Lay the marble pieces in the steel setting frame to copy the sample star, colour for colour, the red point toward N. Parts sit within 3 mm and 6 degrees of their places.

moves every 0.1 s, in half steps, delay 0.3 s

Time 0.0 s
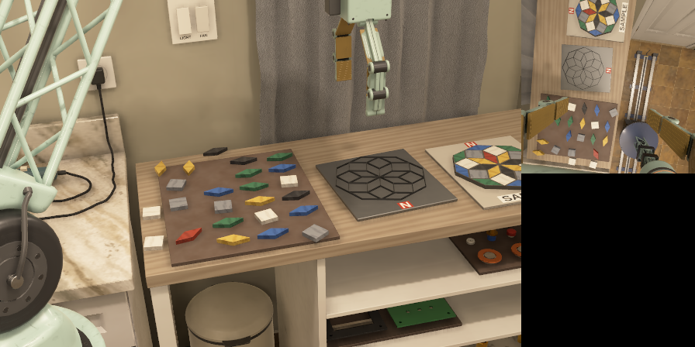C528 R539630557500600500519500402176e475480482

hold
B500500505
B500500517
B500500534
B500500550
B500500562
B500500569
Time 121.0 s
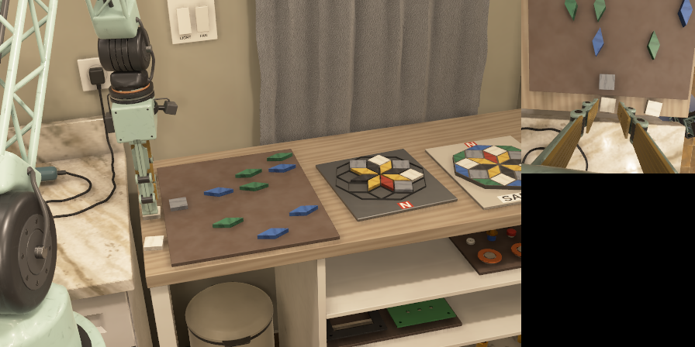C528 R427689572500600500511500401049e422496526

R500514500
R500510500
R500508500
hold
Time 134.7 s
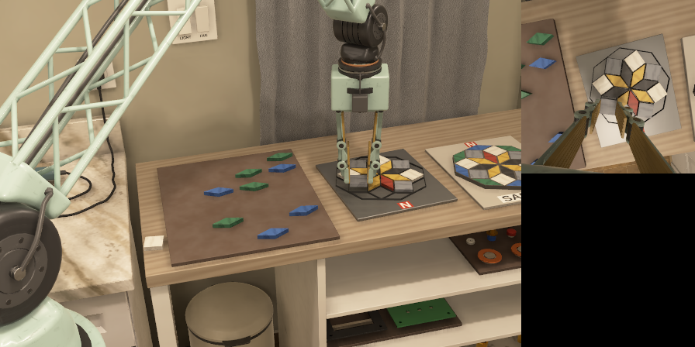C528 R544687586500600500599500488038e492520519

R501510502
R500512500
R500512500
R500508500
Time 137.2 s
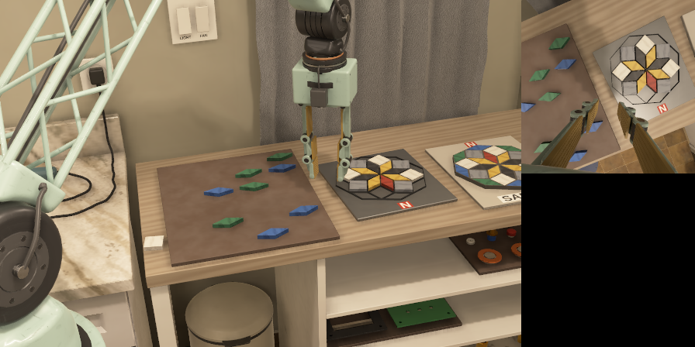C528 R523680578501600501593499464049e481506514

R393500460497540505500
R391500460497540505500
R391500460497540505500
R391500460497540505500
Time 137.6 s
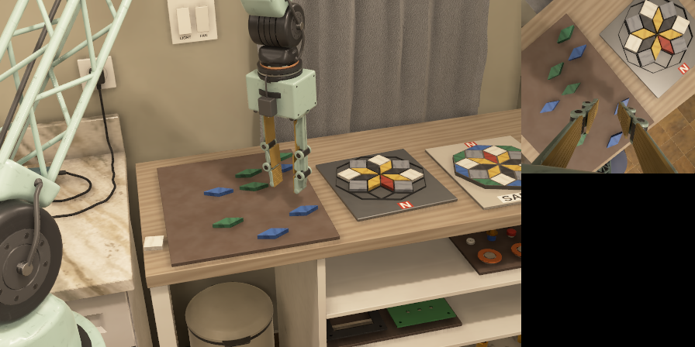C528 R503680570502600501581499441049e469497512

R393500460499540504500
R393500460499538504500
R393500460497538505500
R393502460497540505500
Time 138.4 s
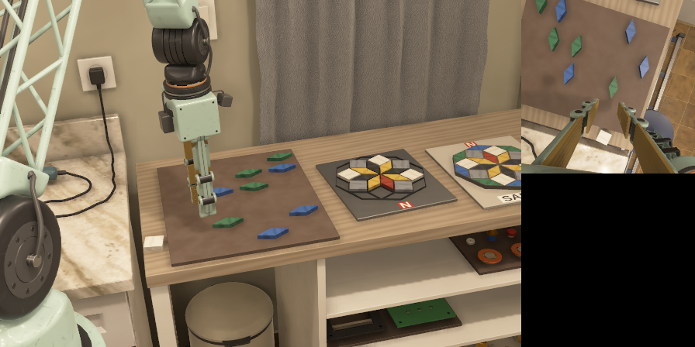C528 R456680552502600501531500405049e443486510

R435536475497522505500
R458532485497512505500
R481522493499506504500
R493512498
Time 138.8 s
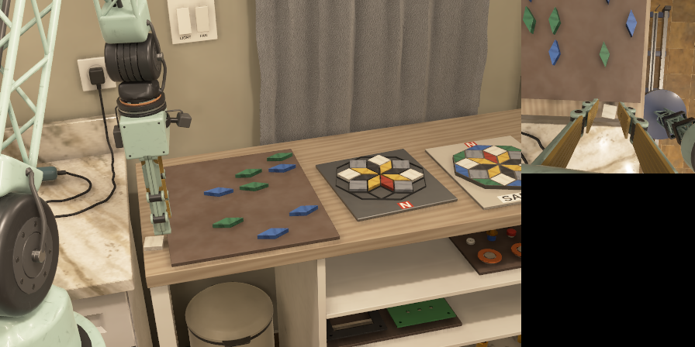C528 R436685544502600501507501400049e430485513

R500504500
hold
hold
hold
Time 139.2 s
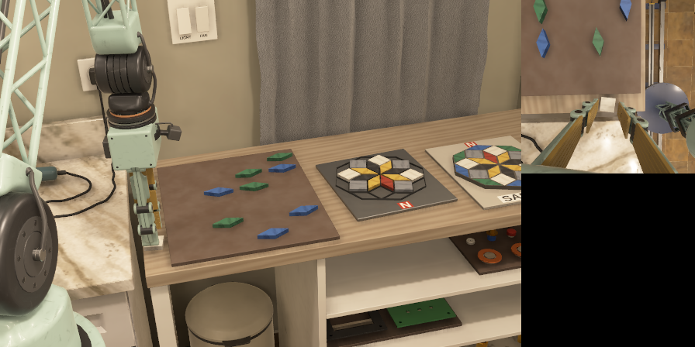C528 R432689542501600500503500400049e427488517

R500506500
R500512500
R500516500
R500514500
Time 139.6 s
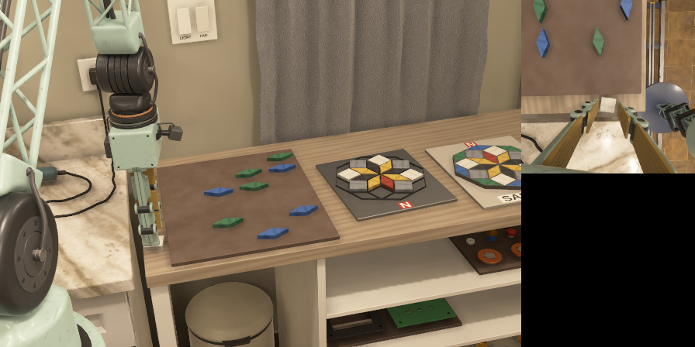C528 R432689542500600500503500400049e428489518

R500510500
R500508500
hold
hold
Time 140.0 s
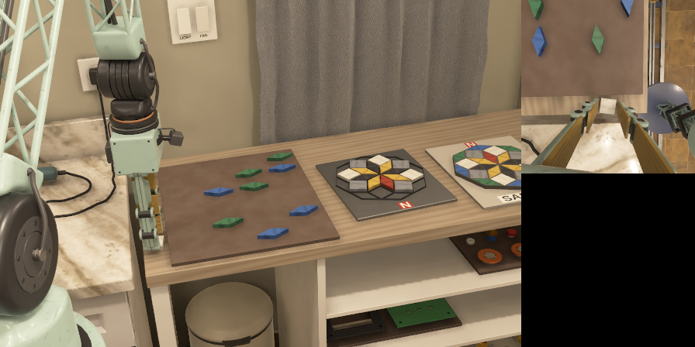C528 R432692542500600500503500400049e429491520

R500500500500500500486
hold
hold
hold
R498500501500500500495
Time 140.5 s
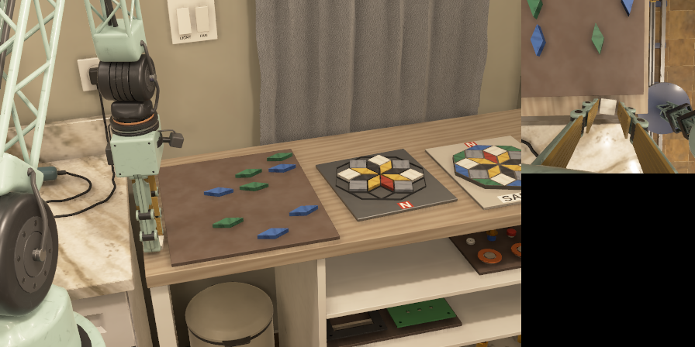C528 R432692542500600500503500400049e429492521

hold
R500500500
hold
hold
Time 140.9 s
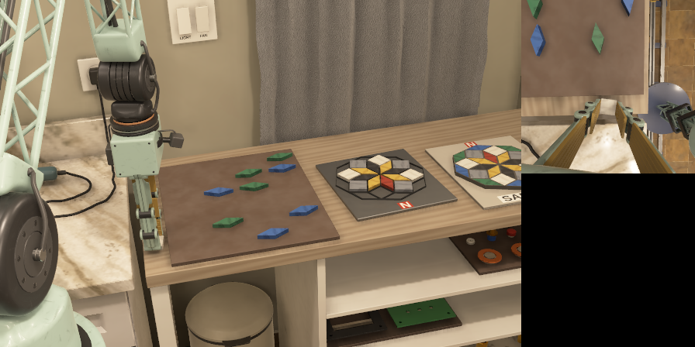C528 R432693542500600500503500400038e429492521

R500492500
R502482499
R513464502
R529452508500498500500
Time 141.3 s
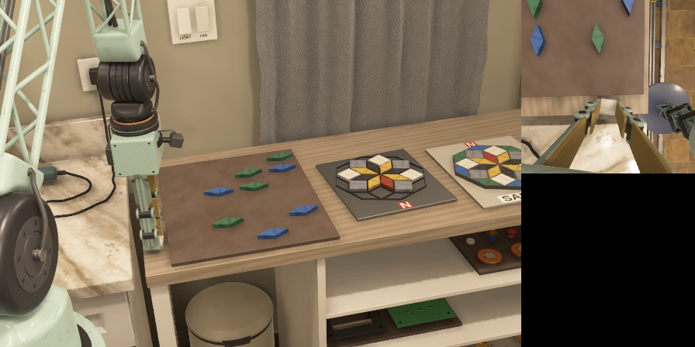C528 R432693542500600500503500400038e429492521

R559448518498494501500
R588456525498492501500
R609474531498490501500
R613490530499486498500
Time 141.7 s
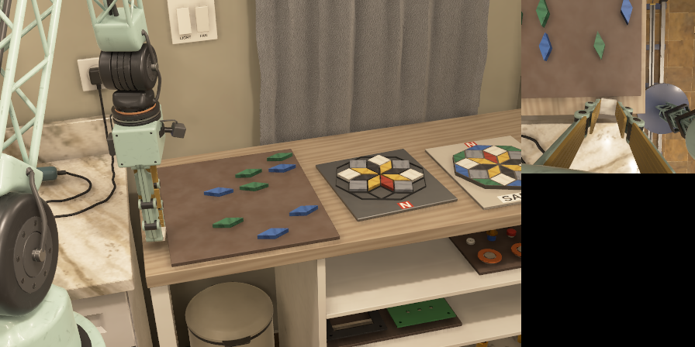C528 R435686543500600501504501400038e430487515

R613500532501484496500
R613502530500482494500
R613500530503482495500
R613502532503482495500
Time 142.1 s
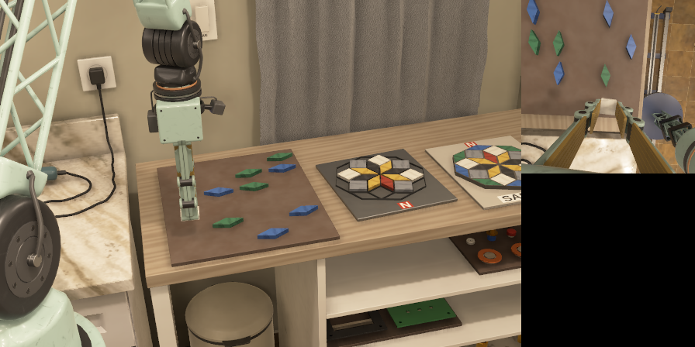C528 R455679549498600499512500401038e443485509

R615502530501480496500
R613502530501480496500
R613500530501482496500
R611502531503482495500
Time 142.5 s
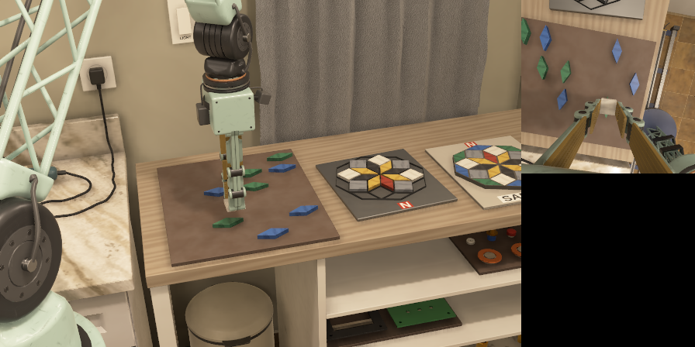C528 R478679556498600500525500403038e457489509

R613502532503482495500
R613502530503482495500
R613502532501482496500
R611504533501480496500
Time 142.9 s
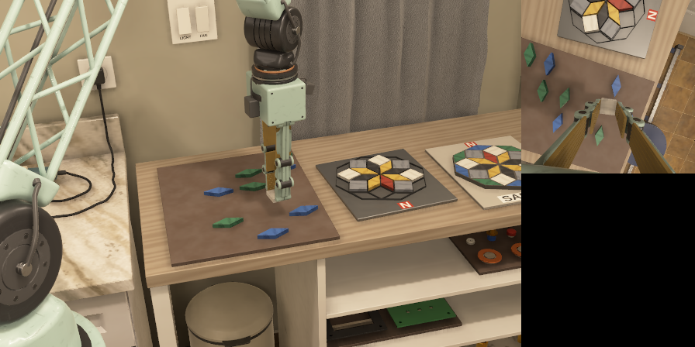C528 R501679563498600499538500408038e470495509

R611506533501482496500
R613510530503482495500
R611518531503486495500
R609528531503488495500
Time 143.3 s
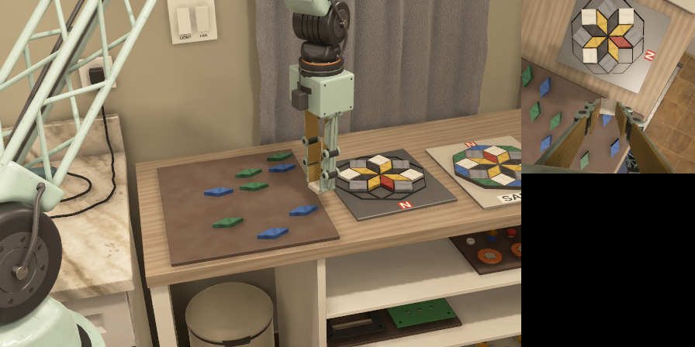C528 R524680570498600499550500414038e482503511

R589532527503492495500
R568530518
R536520509
R514510504
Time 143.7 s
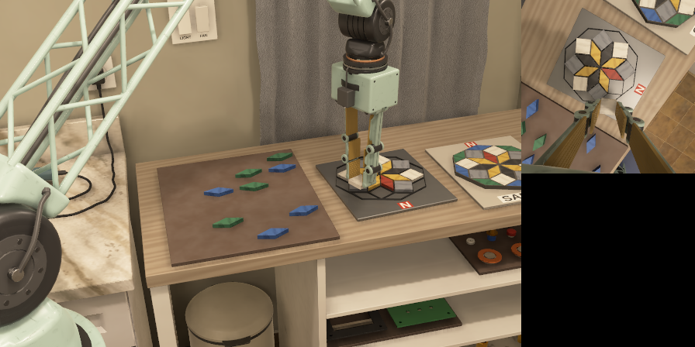C528 R546682577498600499559500420038e494515513

R500504500
hold
hold
hold
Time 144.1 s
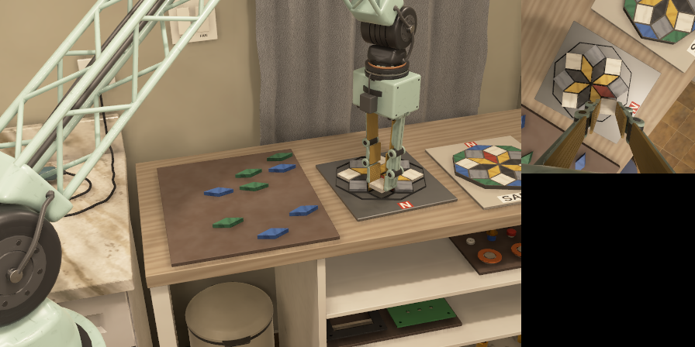C528 R556687580499600500561500421038e500522514

R500506500
R500510500
R500512500
R500510500
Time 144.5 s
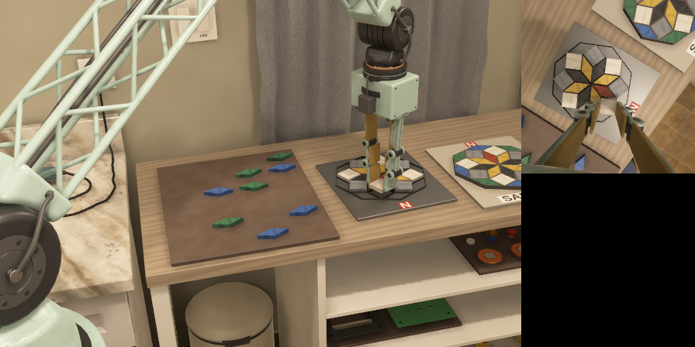C528 R556687580500600500561500421038e499521514

R500508500
hold
hold
R500500500500498500510
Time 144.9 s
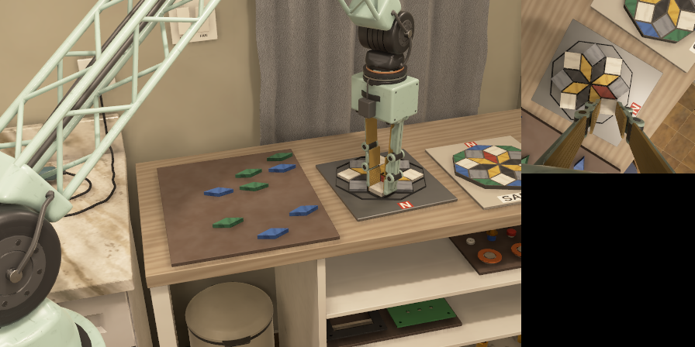C528 R556689580500600500561500421038e500523515

R500500500500498500505
hold
hold
hold
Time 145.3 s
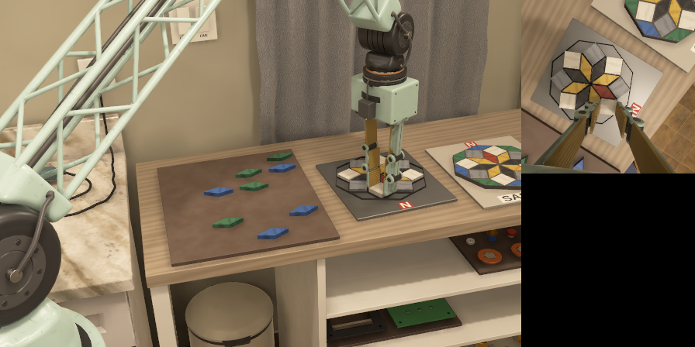C528 R556690580500600500561500421042e500523515

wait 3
R500494500
R498486501500500500493
R493468498
R484458494
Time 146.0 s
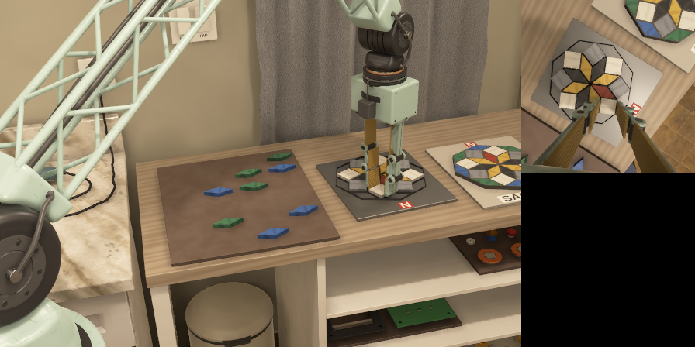C528 R556690580500600500561500421043e500523515

R460456484500498500500
R435468477
R413482471498496501500
R398494465498494501500
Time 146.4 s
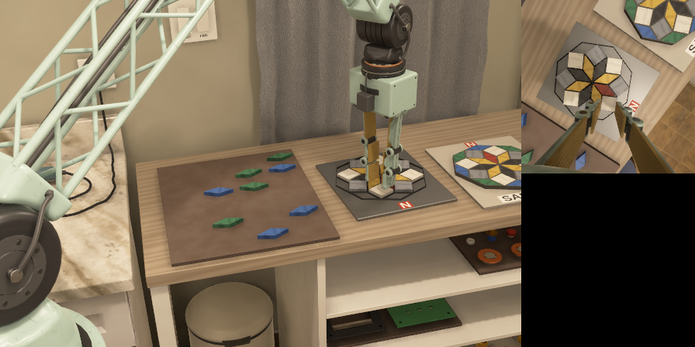C528 R554684579500600500561500421036e498519513

R393502462498492501500
R393506462499492502500
R398516465497494505500
R410524468497496505500
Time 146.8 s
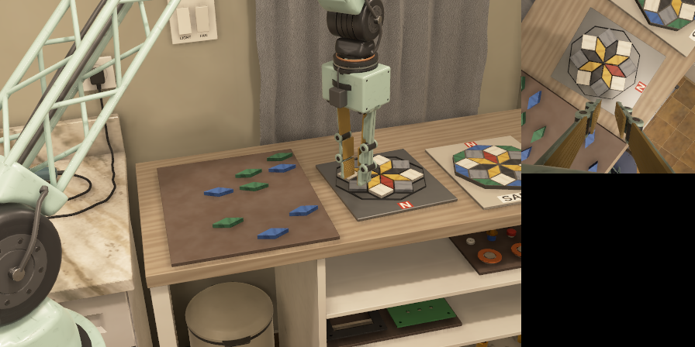C528 R541680574501600501563500422036e488507510

R435528475497496503500
R458526485
R479518493
R493512498
